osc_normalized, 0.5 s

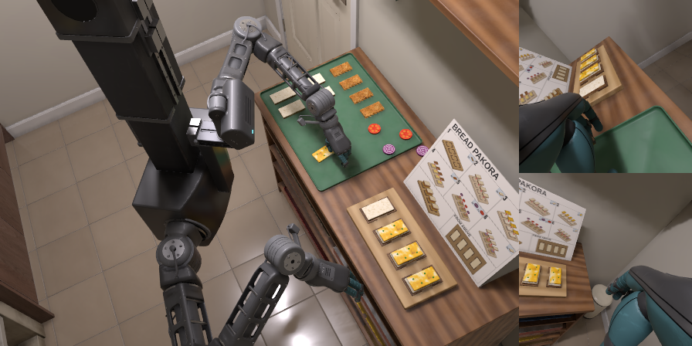R 451 -251 1134, 0 0 -100, 100 0 0, 96, tips 15 -12 123, 21 106 124, 4 106 125, -13 107 122. L 379 297 866, 0 1 -100, -69 72 1, 38, tips 15 -10 113, 15 -82 114, 6 -44 74, -10 -40 66. Base. Camera 541 -692 2404, -23 49 -84, 97 21 -14

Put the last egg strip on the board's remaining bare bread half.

[0.000, 0.000, 0.000, 0.000, 0.000, 0.000, -1.00, 0.000, 0.000, 0.000, 0.000, 0.000, 0.000, 0.000, 0.000, 0.000, 0.000, 0.000, 0.000, -0.268, 0.299, -0.210, 0.001, -0.004, 0.049, 0.22, 0.000, 0.000, 0.000, 0.000, 0.000, 0.000, 0.000, 0.000, 0.000, 0.000, 0.000, 0.000, 0.000, 0.000, 0.000]
